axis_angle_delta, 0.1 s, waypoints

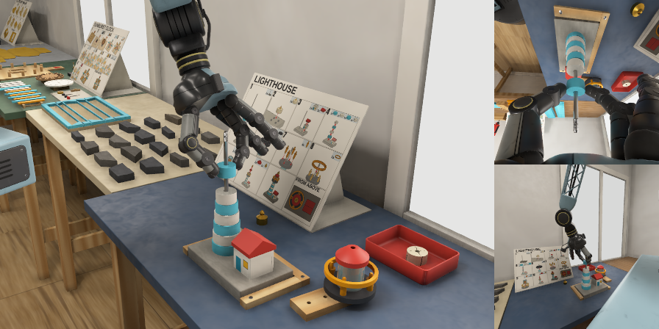R 467 -269 210, -12 -46 -88, 95 -31 3, 32, tips 0 -30 176, 30 111 168, 0 25 178, -30 111 168. Camera -281 -840 576, 76 53 -37, 57 -82 0

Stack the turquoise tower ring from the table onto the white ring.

position: 0.0 0.1 -2.6; rotation: 0.09 -0.82 0.56 0.5; gripper: 1.8; thumb: 0.0 0.2 -0.1; index: 0.0 0.1 -0.1; middle: 0.0 -0.4 -0.1; ring: 0.0 0.0 0.0
